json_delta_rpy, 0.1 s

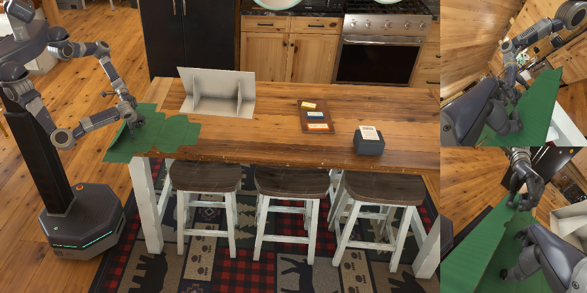R 504 -29 16, 1 0 -100, 1 100 0, 50, tips 16 2 124, 15 91 125, 6 43 75, -10 40 66, -22 39 60. L 454 49 58, 38 -56 -74, -41 61 -68, 17, tips 17 -25 105, 17 -70 107, 6 -44 74, -10 -41 66, -22 -39 60. Base. Camera 1146 -1554 1170, -10 78 -62, 99 11 -2

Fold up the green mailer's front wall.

{"right": {"position": {"x": -0.6, "y": 0.0, "z": 0.3}, "grip": 0.37}, "left": {"position": {"x": -0.1, "y": -0.4, "z": -0.8}, "rotation": {"roll": 0.3, "pitch": 0.2, "yaw": 0.0}, "grip": 0.17}}
